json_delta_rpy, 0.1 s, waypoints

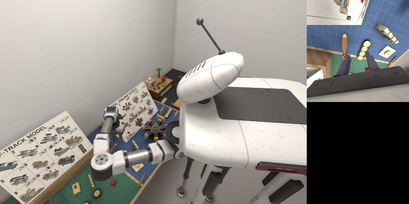R 632 -121 110, -2 24 -97, -100 -3 1, 44. Base. Camera 283 451 965, 12 -75 -65, -99 -12 -3

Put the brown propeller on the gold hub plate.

{"arm": {"position": {"x": 41.4, "y": 22.7, "z": -12.8}, "rotation": {"roll": 3.8, "pitch": 0.0, "yaw": -15.6}}, "base": {"forward": 0.2, "left": 0.3, "turn_left": 0.0}}
